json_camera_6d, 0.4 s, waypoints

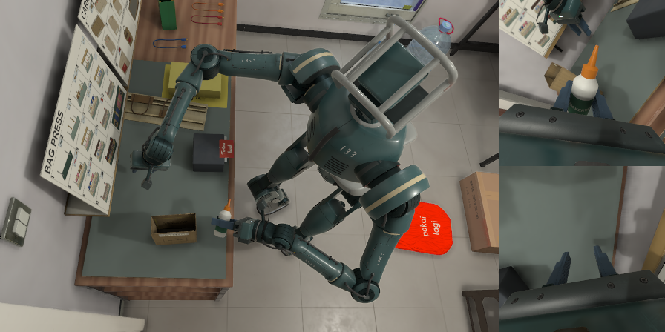R -345 11 1201, -46 27 85, -88 -6 -46, 44. L -96 169 1141, -94 -18 30, 30 2 95, 34. Base. Camera 1259, 12 -39 -91
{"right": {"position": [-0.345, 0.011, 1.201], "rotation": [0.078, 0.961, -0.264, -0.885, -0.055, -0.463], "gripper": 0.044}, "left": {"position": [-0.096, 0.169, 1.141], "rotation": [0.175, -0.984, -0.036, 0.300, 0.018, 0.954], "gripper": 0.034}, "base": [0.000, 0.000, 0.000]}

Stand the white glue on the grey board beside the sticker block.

{"right": {"position": [-0.341, 0.009, 1.206], "rotation": [0.084, 0.949, -0.304, -0.890, -0.066, -0.451], "gripper": 0.044}, "left": {"position": [-0.105, 0.111, 1.203], "rotation": [0.182, -0.858, -0.480, 0.415, -0.375, 0.829], "gripper": 0.030}, "base": [0.000, 0.000, 0.000]}
